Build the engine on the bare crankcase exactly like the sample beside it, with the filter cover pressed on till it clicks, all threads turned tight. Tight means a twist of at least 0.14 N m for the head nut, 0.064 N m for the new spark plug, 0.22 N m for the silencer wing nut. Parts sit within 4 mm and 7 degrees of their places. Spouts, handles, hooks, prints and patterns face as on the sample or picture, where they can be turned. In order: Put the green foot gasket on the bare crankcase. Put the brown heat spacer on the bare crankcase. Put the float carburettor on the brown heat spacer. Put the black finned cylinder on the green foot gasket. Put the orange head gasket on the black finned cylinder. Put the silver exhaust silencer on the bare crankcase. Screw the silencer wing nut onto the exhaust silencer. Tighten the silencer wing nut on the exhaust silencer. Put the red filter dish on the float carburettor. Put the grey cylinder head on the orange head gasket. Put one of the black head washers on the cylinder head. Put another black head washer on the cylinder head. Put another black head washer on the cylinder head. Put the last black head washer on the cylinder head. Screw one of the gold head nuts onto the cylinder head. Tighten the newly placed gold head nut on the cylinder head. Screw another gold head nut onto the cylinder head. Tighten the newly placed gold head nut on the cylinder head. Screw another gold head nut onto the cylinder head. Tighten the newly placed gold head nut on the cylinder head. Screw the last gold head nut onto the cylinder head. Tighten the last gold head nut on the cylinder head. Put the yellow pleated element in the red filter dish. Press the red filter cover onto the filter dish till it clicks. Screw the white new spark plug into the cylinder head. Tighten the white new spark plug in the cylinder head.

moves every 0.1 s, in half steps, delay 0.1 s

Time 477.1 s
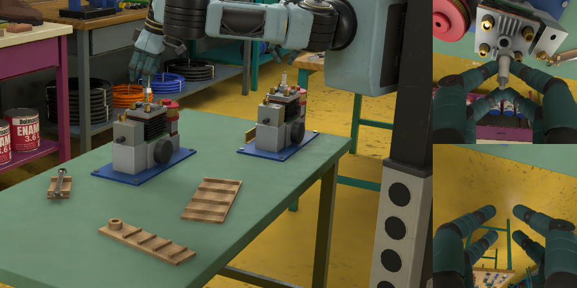C519 R556609788507596529402500522019t519482631i519517631m481517631r481483631e629553769 L453607684472596506479500402008t519511630i519487630m481493628r481505628e486552606

hold
hold
hold
hold
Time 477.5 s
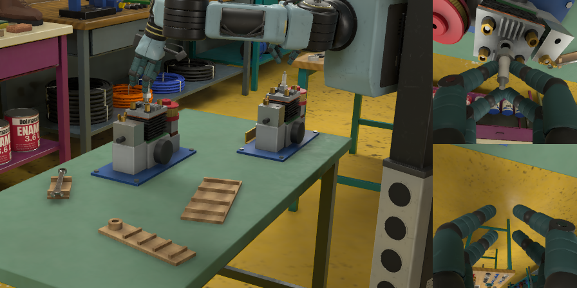C519 R556609788507596529403500522019t519482631i519517631m481517631r481483631e629553769 L453609684471596506480500402008t519511630i519487630m481493628r481505628e486553606

hold
hold
L502500496
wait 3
L502498499502500499500
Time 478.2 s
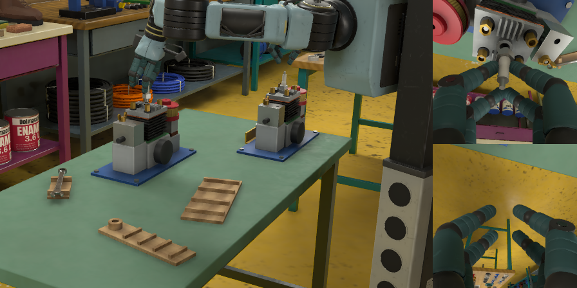C519 R556609788507596529402500522019t519482631i519517631m481517631r481483631e629553769 L453609684471596506479500402008t519511630i519487630m481493628r481505628e486553606

L502498499503498498500
hold
L503500498506498498500
L502500496506498498500
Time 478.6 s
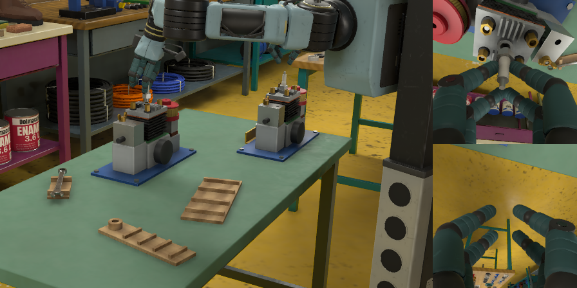C519 R556609788507596529402500522019t519482631i519517631m481517631r481483631e629553769 L453609684472596507480502402008t519511630i519487630m481493628r481505628e486553605

L502502496506498498500
hold
L502504499503500498500
L503506500
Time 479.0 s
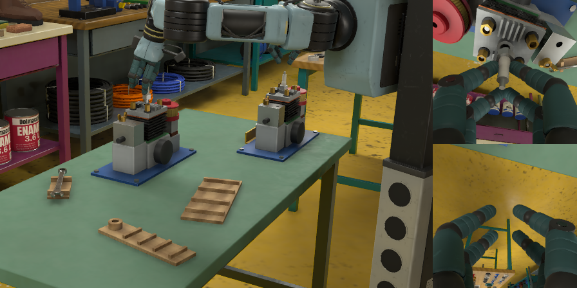C519 R556609788507596529402500522019t519482631i519517631m481517631r481483631e629553769 L453610684473596510481505402008t519511630i519487630m481493628r481505628e486554604

L502510499502500499500
L502512499
L502512499
hold
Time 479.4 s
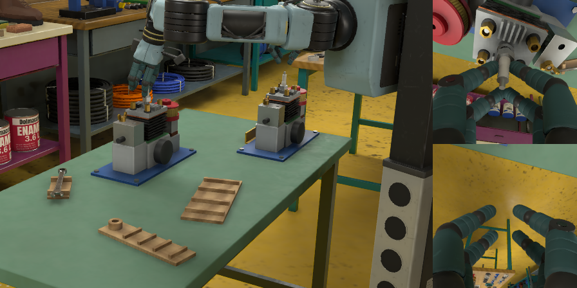C519 R556609788507596529402500522019t519482631i519517631m481517631r481483631e629553769 L453612684474596511481506402008t519511630i519487630m481493628r481505628e486554604

hold
L503500498
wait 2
L504500505500544500500
L504498512500590500500
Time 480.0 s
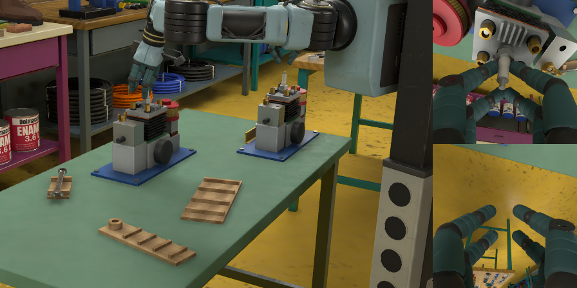C519 R556609788507596529402500522019t519482631i519517631m481517631r481483631e629553769 L453613684474596511481506402008t518511630i519487630m481493628r481505628e486555604

L506498515500626500500
L511498514501638502500
L515498514503642500500e501502502
L517498510503642500500
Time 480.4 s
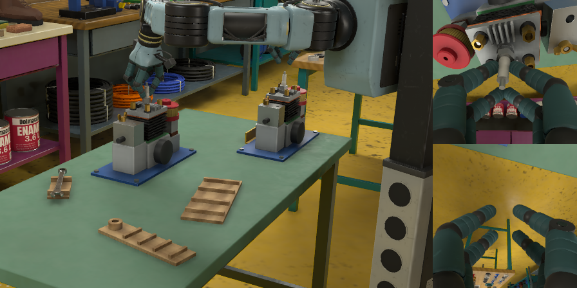C519 R556609788507596529402500522019t519482631i519517631m481517631r481483631e629553769 L454613686485596523430506429008t518511630i519487630m481493628r481505628e487556601

L520498507501642502500
L521498505501642502500
L522500499501644502500
L522500496503644500500
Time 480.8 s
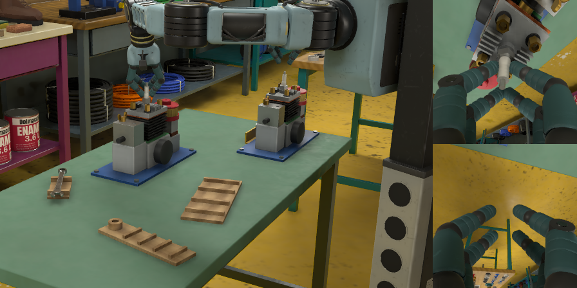C519 R556609788507596529402500522019t519482631i519517631m481517631r481483631e629552769 L457613688510596526401506514008t519511630i519487630m481493628r481505628e486557605

L521498492503644500500
L519498489500642500500
L517498485500642500500e493498565
L514500482500642500500e498494561
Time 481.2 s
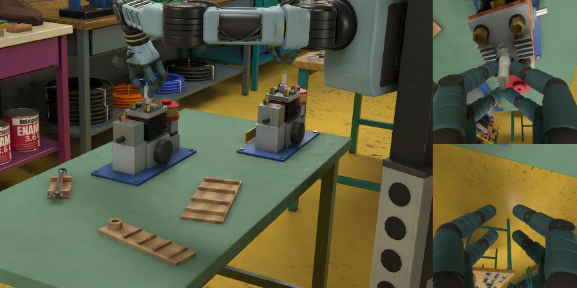C519 R556609788507595529402500522019t519482631i519517631m481517631r481483631e629552769 L461613686526596511443506582008t519511630i519487630m481493628r481505628e485558615

L510500480501642502500
L507500480500642500500t500492497i500516492
L502498479500642500500
L497498480500642500500
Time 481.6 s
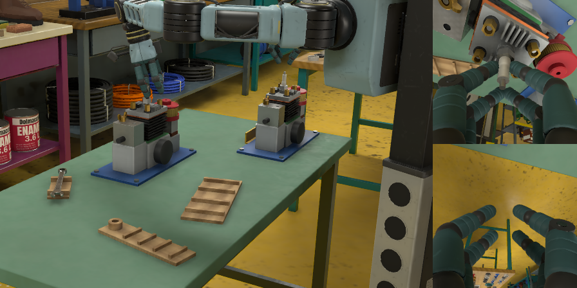C519 R556609788507596529402500522019t519482631i519517631m481517631r481483631e629552769 L462613683527596492511505599008t519511630i519487630m481493628r481505628e485557621

L494498482500642500500
L491500484500642500500
L488500487500642500500
L484500489500642500500e501484484
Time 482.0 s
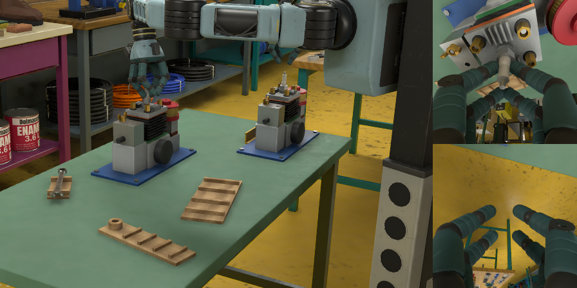C519 R556609788507596529402500522019t519482631i519517631m481517631r481483631e629552769 L460613680510596473586505551008t519511630i519487630m481493628r481505628e485556623

L484498492500642500500e499486478
L483498497500642500500e501486467
L484498502500642500500
L484500505500642500500
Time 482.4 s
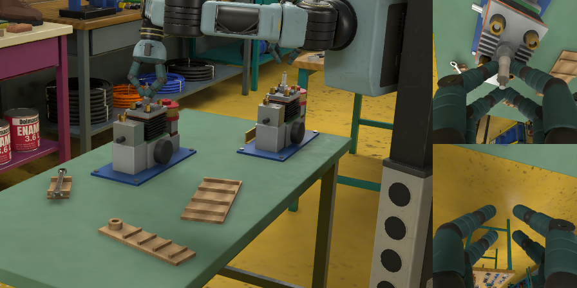C519 R556609788507596529403500522019t519482631i519517631m481517631r481483631e629553769 L456613679487596475596506471008t519512630i519487630m481493628r481505628e485554618

L487498510500642500500
L491498512500636500500
L494498509501598502500
hold
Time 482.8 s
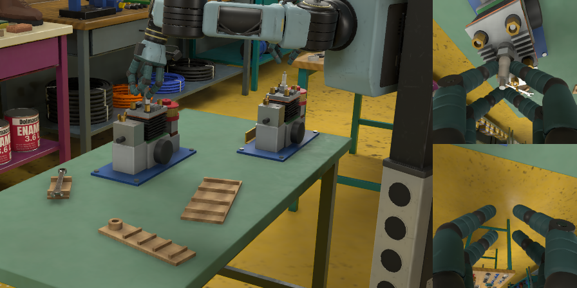C519 R556609788507596529402500522019t519482631i519517631m481517631r481483631e629553769 L453613681473596492546506411008t519511630i519487630m481493628r481505628e485554610

hold
L504498499500504500500
hold
hold
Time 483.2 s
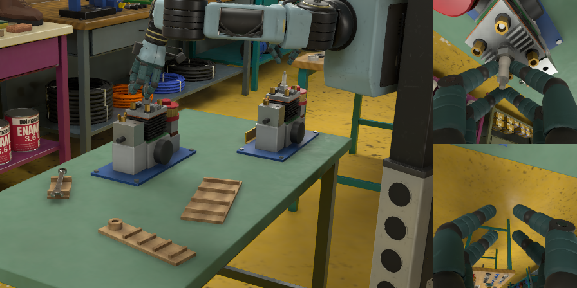C519 R556609788507596529402500522019t519482631i519517631m481517631r481483631e629553769 L453613682472596496533506406008t519511630i519487630m481493628r481505628e485554609

L504498499493494498500t500496499i500508497m500504498r500496498
L506496501488480497500t500501500i500501500m500501500r500501500
L508496497488438497500t500502500i500498500m500498500r500502500
L510496493493396498500t500504500i500496500m500496500r500504500
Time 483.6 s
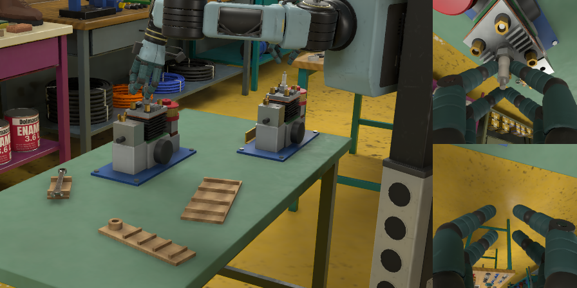C519 R556609788507595529402500522019t519482631i519517631m481517631r481483631e629553769 L453613681474596489544501410011t518513631i519485631m481493629r481507628e485554613

L513496488497366500500t500507500i500492500m500491501r500509501
L516498488498352501500t500508500m500490502r500511502
L520498490498350501500t500505500i500497500m500490502r500510502e502502546
L521498495500348500500r500507502
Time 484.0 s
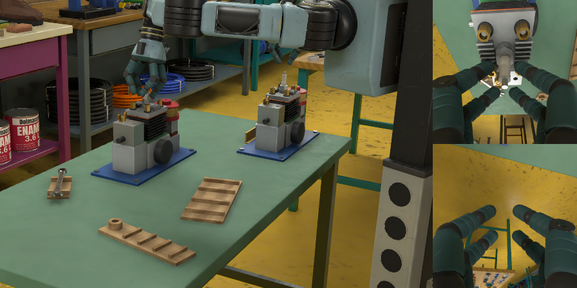C519 R556609788507596529402500522019t519482631i519517631m481517631r481483631e629553769 L455613679489596474591500459025t518520631i519479631m481485630r481515630e485554620

L522498499500348500500
L520498503500348500500i500500501m500498501r500503501
L520500507498348501500
L517500510499348498500m500499500
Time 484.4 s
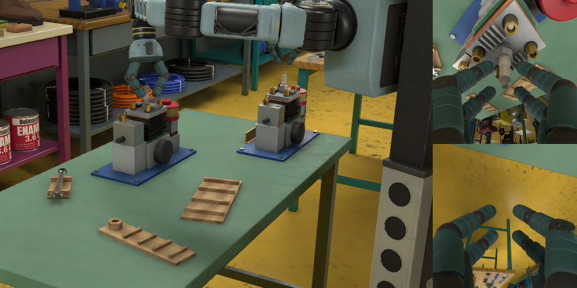C519 R556609788507596529402500522019t519482631i519517631m481517631r481483631e629553769 L460612680516596476584500554026t518521631i519479631m481480631r481520631e485556624

L514498512500348500500m500499500
L509498516500348500500
L506498518500348500500e498504457
L503498518499348498500e501500447
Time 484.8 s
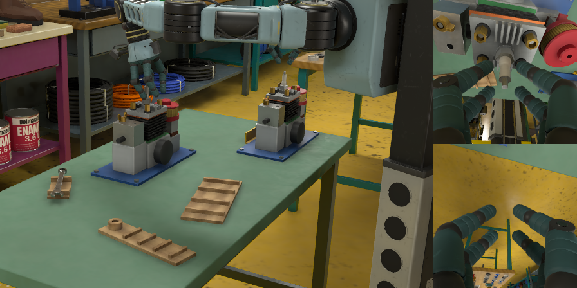C519 R556609788507596529402500522019t519482631i519517631m481517631r481483631e629553769 L461612683528596494522500597026t518521631i519479631m481479631r481521631e485557620

L499498516500348497500e503498440
L493498515502346499500e508498437
L490498513500346500500e509496441
L488498511500348500500
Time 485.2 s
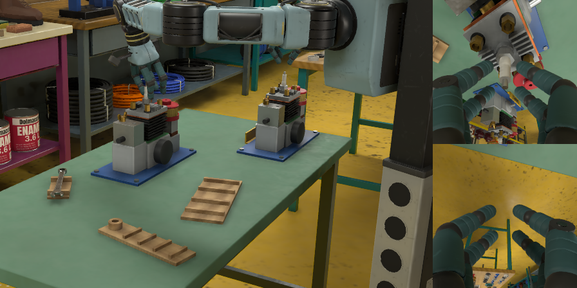C519 R556609788507596529403500522019t519482631i519517631m481517631r481483631e629552769 L460613686520596520430500572026t518521631i519479631m481479631r481521631e486557607

L486498508502348499500
L485498503502348499500
L484498499502348499500
L485498496502348499500
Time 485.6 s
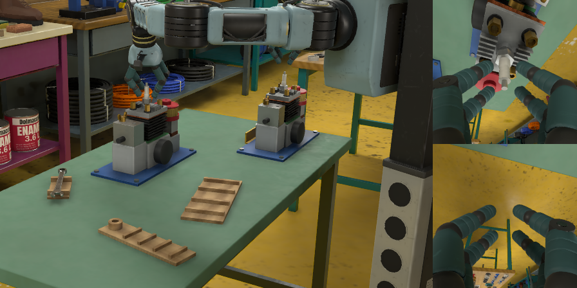C519 R556609788507596529403500522019t519482631i519517631m481517631r481483631e629553769 L457613688501596529400500503026t518521631i519479631m481479631r481521631e487556602

L485498493502348499500e499488508
L487498490500346500500
L492498486500346500500
L495498484501354502500
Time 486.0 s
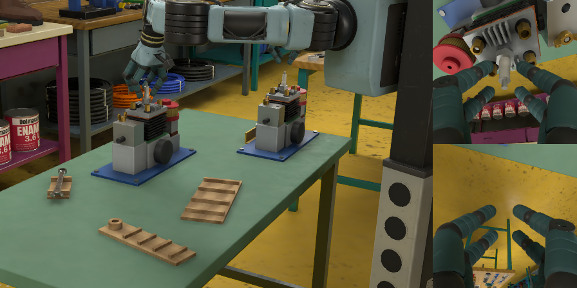C519 R556609788507596529402500522019t519482631i519517631m481517631r481483631e629553769 L454613686477596516443500418026t518521631i519479631m481479631r481521631e487555603

L499498488501396502500
L501498492501444502500
L502498496
L503498498500494500500
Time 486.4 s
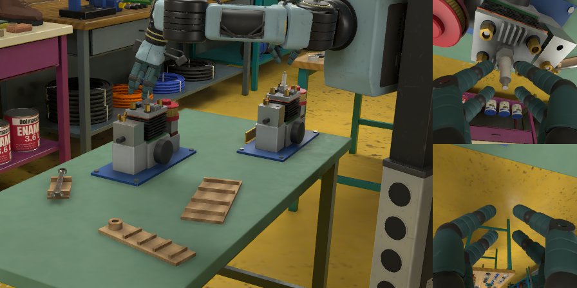C519 R556609788507596529402500522019t519482631i519517631m481517631r481483631e629553769 L453613684471596505485501401026t518521631i519479631m481479631r481521631e486555606

hold
hold
hold
L502500499500502500500t500490501i500506500m500510500r500495500
L502500499500504500500
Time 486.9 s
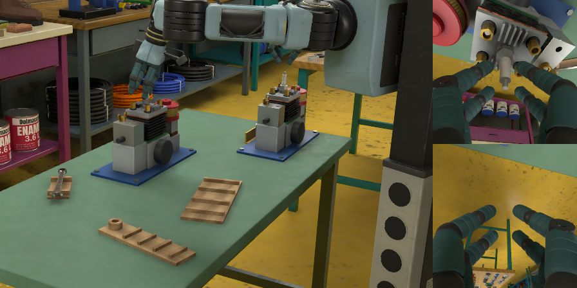C519 R556609788507596529402500522019t519482631i519517631m481517631r481483631e629553769 L453612684471596505486500401025t518521631i519479631m481479631r481521631e486555607

L502500499500506500500t500495500i500506500m500505500r500495500
Lt500498500i500506500m500504500r500495500
L503498500500504500500i500505500r500495500
L501498502500512500500t500496499i500504499m500503499r500497499
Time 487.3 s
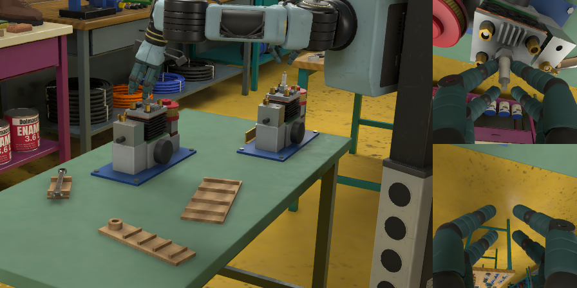C519 R556609788507596529402500522019t519482631i519517631m481517631r481483631e629553769 L453613684471596505483500401012t518514632i519485632m481487631r481515631e486555606

L505498506500552500500t500492497i500509496m500509497r500492497
L506498511500598500500t500488495i500515493m500514494r500487494
L510498513500634500500e507502470
L512498513501648502500t500487495i500515493m500510495r500491496e507502472
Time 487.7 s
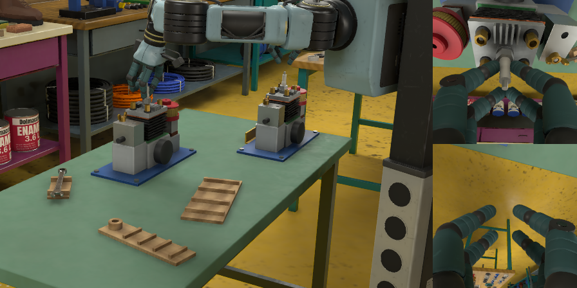C519 R556609788507596529402500522019t519482631i519517631m481517631r481483631e629552769 L454613686477596517442500419009t519512631i519487631m481495628r481507628e487555603

L517498510501652502500t500488495m500508496e504504485
L519498509501652502500t500489496m500507497r500493497e500506500
L521498505501652502500i500514494e496504515
L523498501501654502500t500490496m500506497r500494497
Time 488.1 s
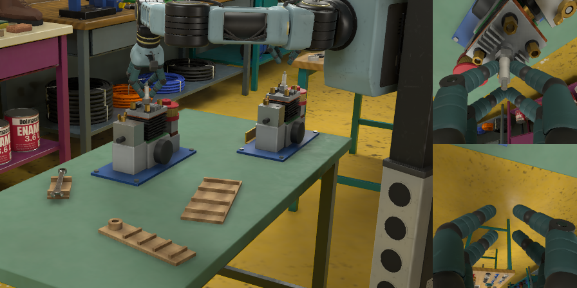C519 R556609788507596529402500522019t519482631i519517631m481517631r481483631e629552769 L456613688495596528402500482008t519512631i519487631m481495628r481507628e487556600

L522498496502654499500
L521498492502654499500i500513495m500505498r500495498
L518498487502654499500t500491497i500512495
L515498484503654500500
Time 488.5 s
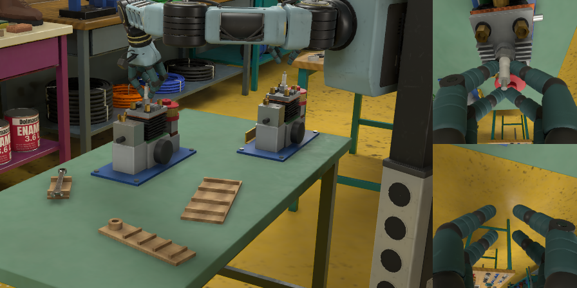C519 R556609788507595529402500522019t519482631i519517631m481517631r481483631e629552769 L460613686522596520431501573009t519512631i519487631m481495629r481507629e485557608

L511498482501654502500m500504498r500496498
L509498481500652500500i500511495
L505498479500652500500t500492497i500510496m500503499r500497499
Re497504500 L500498480500652500500t500493497i500509496m500502499r500498499e500490557
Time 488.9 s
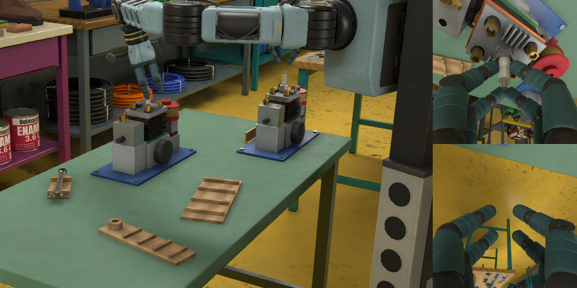C519 R556609788507596529403500522019t519482631i519517631m481517631r481483631e629552769 L461613684529596499502500600009t519512631i519487631m481495629r481508629e485558616

L496498481500654500500
L491498482500654500500i500509497m500501500r500499500
L487498485500652500500m500502499r500498499
L484498489500652500500t499491497i500512495m500504498r500496498
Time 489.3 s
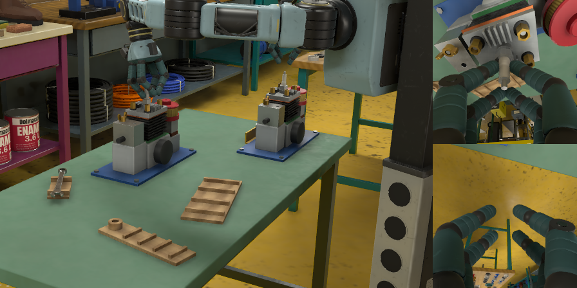C519 R556609788507596529402500522019t519482631i519517631m481517631r481483631e629553769 L460613680516596475585500553009t519512631i519486631m481494629r481508629e485556624

L482498493500652500500r500495498
L483498497500652500500i501512495
L483498500500652500500
L484498505500652500500t500492497i501511496r500497499e500488463
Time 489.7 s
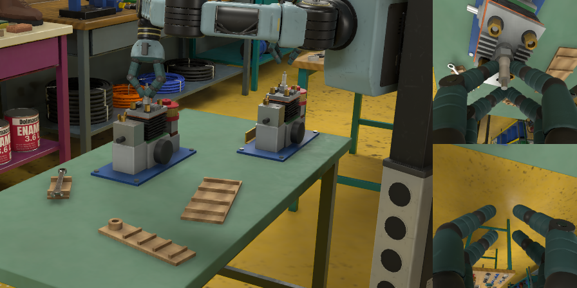C519 R556609788507596529403500522019t519482631i519517631m481517631r481483631e629553769 L456613679494596472598500478009t518512631i519487631m481495629r481508629e485555623

L487498510500654500500i501510496m500503499r500498499e501488454
L490498513500646500500t500493497i501509497m500502499
L496498511500604500500i501508497m500501499r500499499
L499498506500556500500i501508497
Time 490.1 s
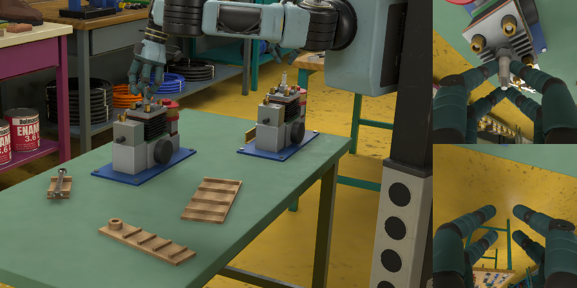C519 R556609788507596529402500522019t519482631i519517631m481517631r481483631e629553769 L454613681474596486547500412009t519512631i519486631m481495629r481508629e485553615

Lt500494498i501509497
Lt500492497i501512496m500504499r500496499
Lt500491496i501514494m500506497r500494497
Lt500490496i501514494
L503498500500496500500t500495498i500507498m500503499r500497499
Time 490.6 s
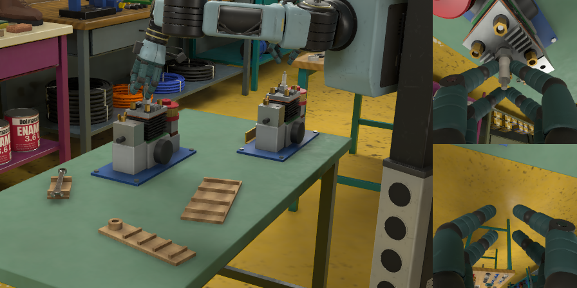C519 R556609788507596529402500522019t519482631i519517631m481517631r481483631e629553769 L453613682473596490533500406009t519512631i519487631m481495628r481507628e485553613

L502498499500490500500t500501500i500499500m500499500r500501500
L504498495500462500500t500502500i500497500m500497500r500503500
L506498491500418500500t500504500i500495500m500495500r500505500
L510498487500380500500t500509500i500491500m500489501r500509501
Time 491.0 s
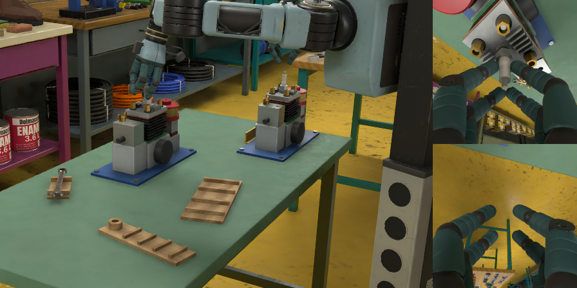C519 R556609788507596529402500522019t519482631i519517631m481517631r481483631e629553769 L453613681474596487544500410013t519514632i519485631m481493628r481509628e485553613

L513498488500358500500i500494500m500489502r500509502
L519498489498350501500t500505500m500490502r500508502
L521500492498348501500
L522498496498348501500m500496501r500503501e502506533
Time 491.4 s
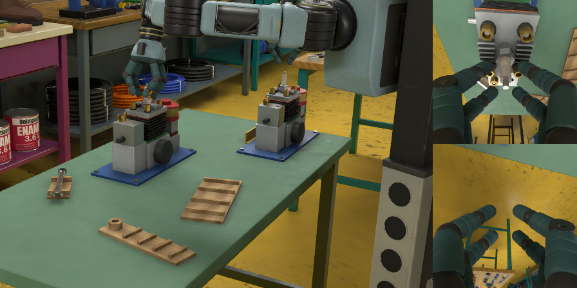C519 R556609788507596529402500522019t519482631i519517631m481517631r481483631e629553769 L456613679492596472595499469027t519522632i519478632m481483630r481518630e485554621

L523500501498348501500
L519498506498348501500i500501500
L517498510500348500500m500499500r500501500
L514498512500348500500
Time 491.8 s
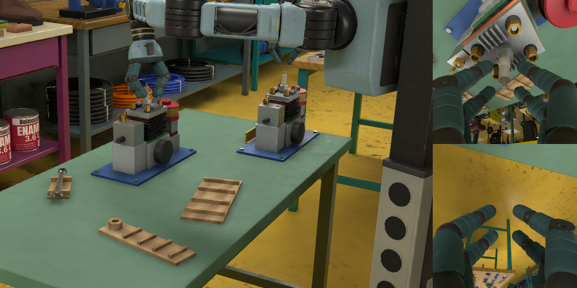C519 R556609788507596529402500522019t519482631i519517631m481517631r481483631e629553769 L460613680516596475584500554027t519522632i519479632m481480631r481520631e485556625

L512498513500348500500
L509498516498348501500
L505498516500346500500e499502448
L500498517500346500500e500498440
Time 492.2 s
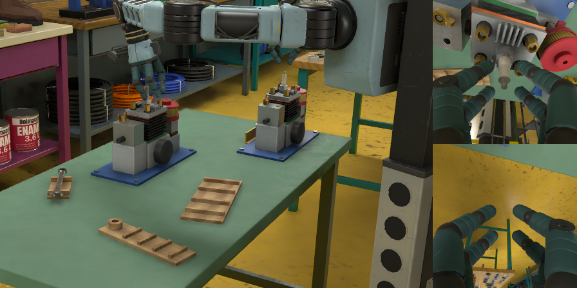C519 R556609788507596529402500522019t519482631i519517631m481517631r481483631e629553769 L461613683529596496512500599026t519522632i519479631m481479631r481521631e485558620

L495498516500346500500e505496439
L492498513500348500500e508498440
L490498513502348499500e508498444
L487498510502348499500e510494450
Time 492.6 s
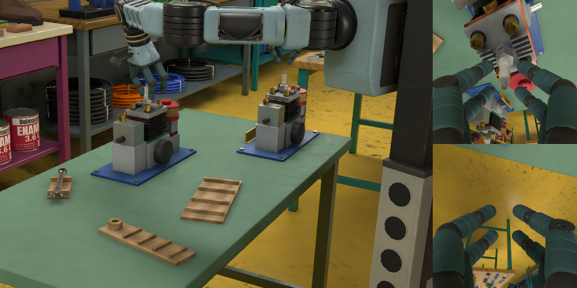C519 R556609788507596529403500522019t519482631i519517631m481517631r481483631e629553769 L460613687518596522423500564026t519522632i519479631m481479631r481521631e486557607

L485498506502346499500
L484498502502346499500
L483498497502348499500
L485498493500348500500
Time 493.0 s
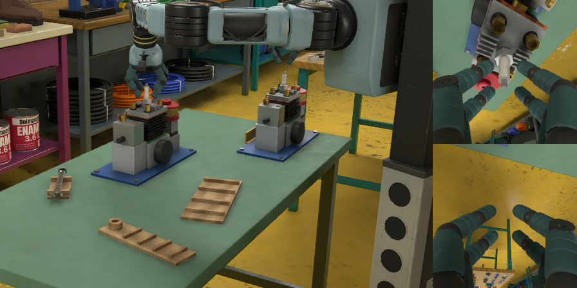C519 R556609788507596529403500522019t519482631i519517631m481517631r481483631e629553769 L457613688498596529400500491026t519522632i519479631m481479631r481521631e487556601

L487498490500348500500
L490498487501346502500
L494498485501346502500e490490544
L497498485501372502500e491492542
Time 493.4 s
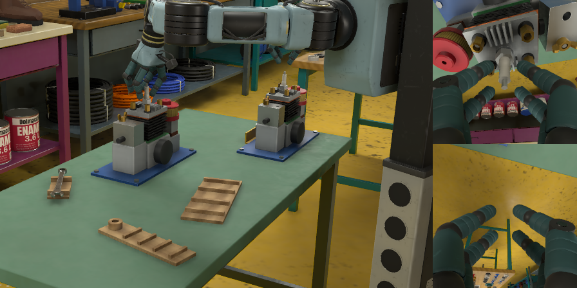C519 R556609788507596529402500522019t519482631i519517631m481517631r481483631e629553769 L454613686476596516443500418026t519522632i519479631m481479631r481521631e487556602

L500498490501420502500e494492532
hold
hold
hold
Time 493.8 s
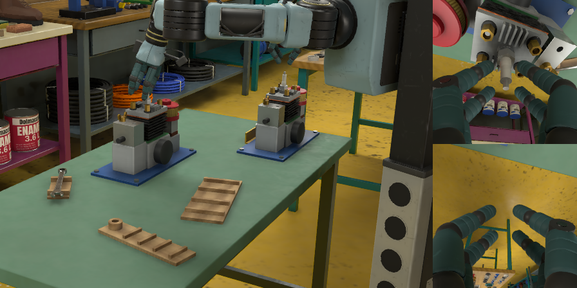C519 R556609788507596529402500522019t519482631i519517631m481517631r481483631e629552769 L453613684471596504486500401026t519522632i519479631m481479631r481521631e486554607

hold
L502498499500502500500t500494499i500506499m500505500r500495500
L502498499500504500500m500510500r500490500
L502498499500506500500t500494500i500506500m500504501
Lt500495500i500505500m500504500r500496500
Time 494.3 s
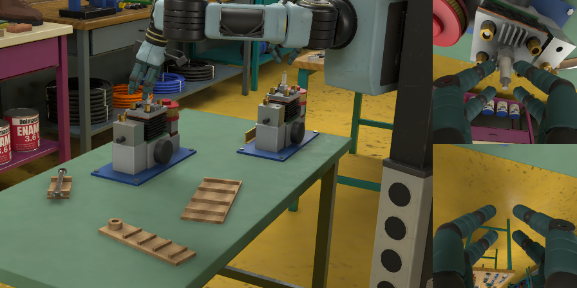C519 R556609788507596529403500522019t519482631i519517631m481517631r481483631e629552769 L453613684471596504485500401019t519518631i519483631m481483631r481517631e486554607

L502498499500506500500t500496500i500504500m500503500r500497500
L503498500500512500500t500499499m500504499r500498499
L504498505500552500500t500495498i500508497m500509497r500492497
L506500511500598500500t500492496i500514494m500514494r500486494
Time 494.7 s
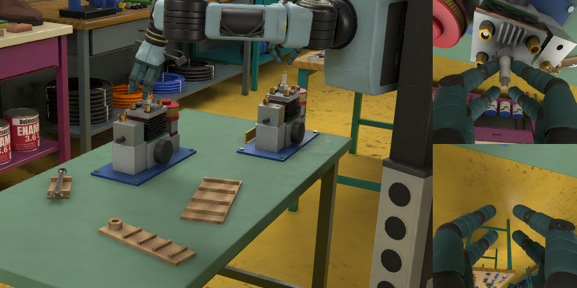C519 R556609788507596529402500522019t519482631i519517631m481517631r481483631e629552769 L453613684471596506481500402012t519514631i519486631m481487631r481512631e486554606

L510500513500632500500
L512498513500648500500t500491497i500514494m500510496r500490496
L517498510500652500500m500509496r500491496
L518498507502654499500i500514493
